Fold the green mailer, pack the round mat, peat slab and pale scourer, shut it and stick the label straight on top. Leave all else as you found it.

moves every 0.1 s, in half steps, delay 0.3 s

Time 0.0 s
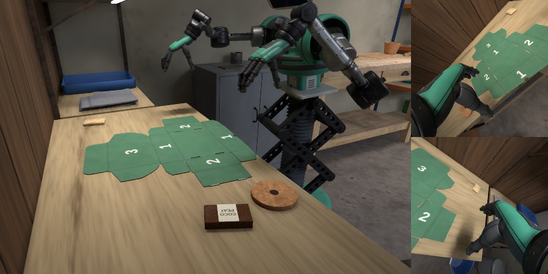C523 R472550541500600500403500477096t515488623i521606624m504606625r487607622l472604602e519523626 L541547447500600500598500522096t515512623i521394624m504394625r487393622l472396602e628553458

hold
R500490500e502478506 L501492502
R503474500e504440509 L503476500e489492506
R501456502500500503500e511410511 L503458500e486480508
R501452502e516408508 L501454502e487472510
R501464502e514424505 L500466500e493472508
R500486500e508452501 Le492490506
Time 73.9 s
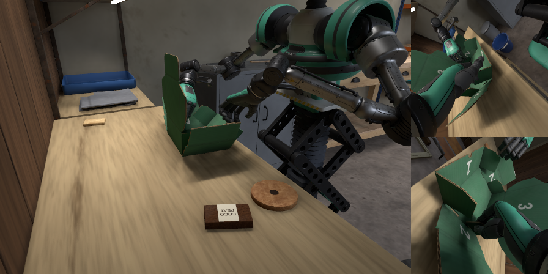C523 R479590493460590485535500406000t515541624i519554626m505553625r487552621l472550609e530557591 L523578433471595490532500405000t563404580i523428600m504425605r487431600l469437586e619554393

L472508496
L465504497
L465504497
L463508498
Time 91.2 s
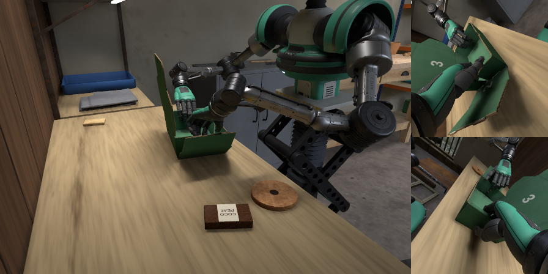C523 R487592497506598481527480406016t515539622i520570625m504571624r488571621l473573609e528557590 L499587430471595492529501404000t564404580i523427601m504425607r488430601l469438587e597560400

R501508502488500497500 Lm501499500
R501506502484500495500
R498502501484500495500 Li500501500
R498502501484502495500
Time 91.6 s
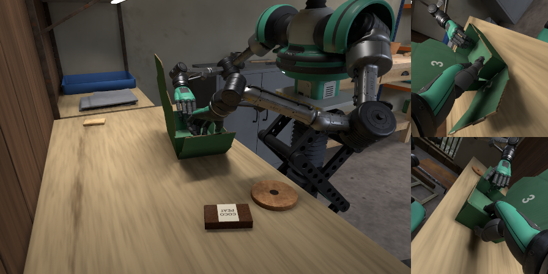C523 R487592498506598479528478406016t516540622i520570625m504571624r488571621l473573609e529558590 L499587430471595492529501404000t564404580i523428601m504425607r488430601l469438587e597560400

R498500501488502497500t502518493i500486496m501494498r500497500l500499500 Lm500500501
hold
Li500499500
Rt502517493r500496499l500498500
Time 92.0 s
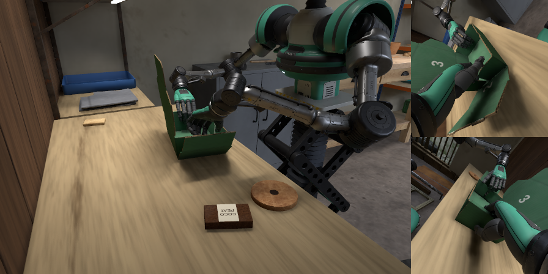C523 R487593498509595469527467409013t516542622i520569625m504570624r488571621l473573609e532560591 L499587430471595492529501404000t564404580i523429601m505425607r488430601l469438587e597560400

hold
Li500499501
hold
Lm500500501
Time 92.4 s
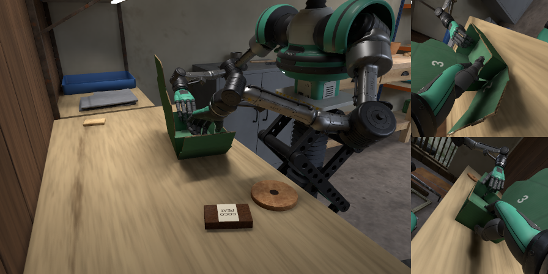C523 R487593498510594467526465410012t516542622i521568625m505569624r488570621l473573609e532560591 L499587430471595492529501404000t564404580i523428601m505425607r488430601l469438587e597560400

Rt501512495i500491498m500497499r500498500 Li501499501
Rt500504498i500497499m500499499r500499500l500499500
R499498498500500500500t500499500i500501500m500501500r500501500l500501500
R502500493512500503500 Lm499500500
R504500489526500508500t500501500
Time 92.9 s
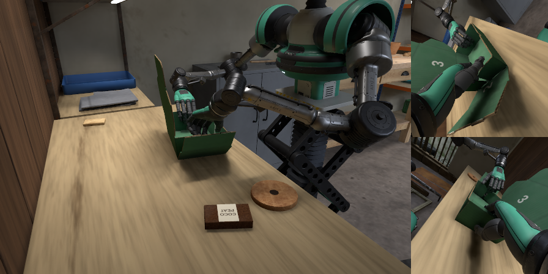C523 R487593498510594467526465410011t516542622i521568624m505569624r488569621l473572609e532560591 L499587430471595492529501404000t564404580i523428601m505425607r488430601l469438587e597560400

R506500485534500509500m500499500r500499500l500499500
R506502485537500509500i500498500m500498500r500498500l500498500
R507502482537500509500t500503499i500497500m500497500r500497500l500497500 Lm501499500
R506504485539500511500t500504499i500496500m500496500r500497500l500496500 Li499500500
